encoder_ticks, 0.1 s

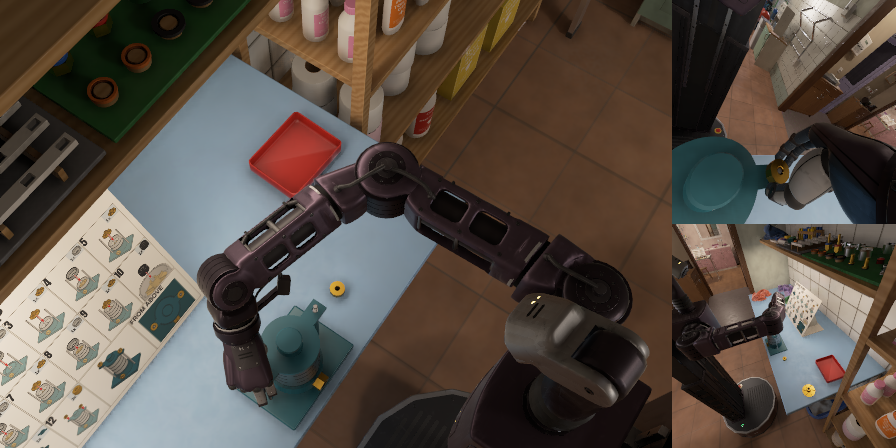R joints 90 5 -95 80 126 -72 -73, 393 134 171, 0 -1 -100, -78 63 -1, 26, tips 13 20 104, 20 58 105, 6 58 105, -8 36 47, -18 35 42. Torso joints 685. Base. Camera 160 277 1305, 24 -33 -91, -81 -59 1
3070,2104,965,2959,3477,1230,1216,26,13,20,104,20,58,105,6,58,105,-8,36,47,-18,35,42,685,0,0,2048

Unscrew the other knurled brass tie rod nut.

3132,2185,892,3129,3391,1487,1578,30,13,18,104,20,60,105,6,61,105,-8,36,46,-18,35,42,684,0,0,2048
